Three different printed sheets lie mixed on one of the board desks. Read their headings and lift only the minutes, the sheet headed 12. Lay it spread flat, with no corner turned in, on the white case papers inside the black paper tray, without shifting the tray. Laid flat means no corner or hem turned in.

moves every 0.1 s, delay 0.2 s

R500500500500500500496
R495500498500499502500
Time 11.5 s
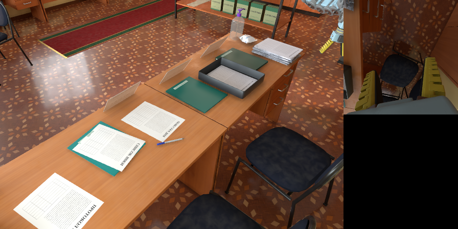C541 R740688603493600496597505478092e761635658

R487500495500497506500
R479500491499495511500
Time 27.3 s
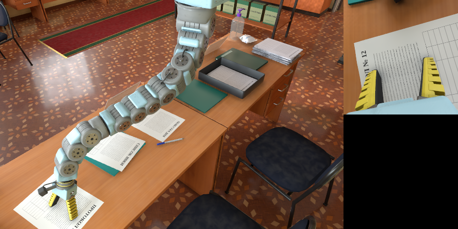C541 R389740383479591465414500551088e446666439

R500500500
R501500501
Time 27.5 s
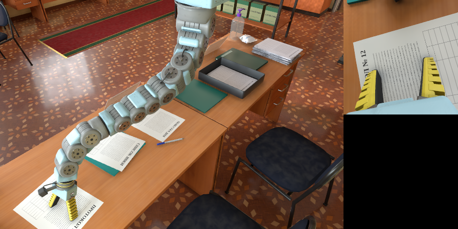C541 R388740382479591465414500551088e446666439

hold
hold
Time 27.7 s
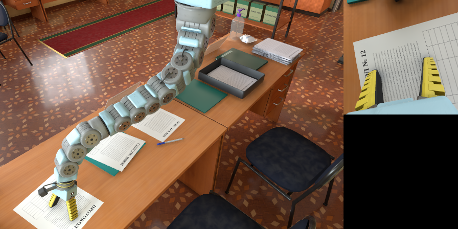C541 R389740383479591465414500551088e446666439

hold
hold
R500500500500500500490
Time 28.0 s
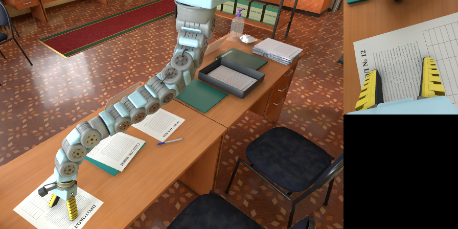C541 R389740383479591465414500551088e446666439

R500501501500500500490
R500502501500500500490
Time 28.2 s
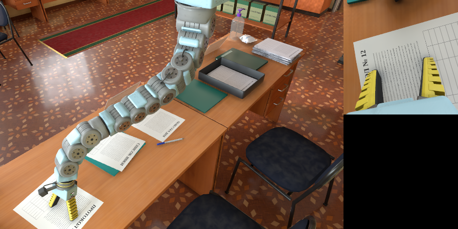C541 R389740383479591465414500551088e446666439

hold
hold
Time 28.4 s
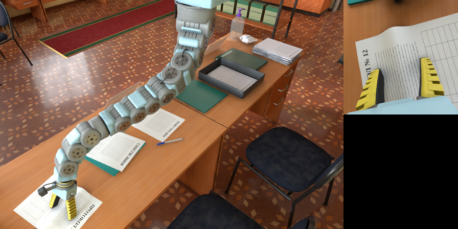C541 R388740383479591464414500551080e446666439

hold
R503503500500500500490
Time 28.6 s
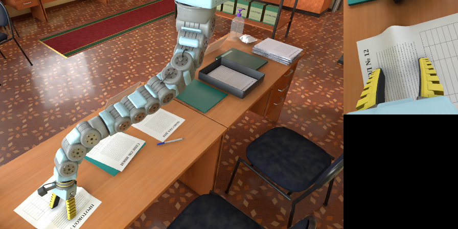C541 R388739383479591464414500551076e446666440

R504503499500500500490
R505504499501500500490
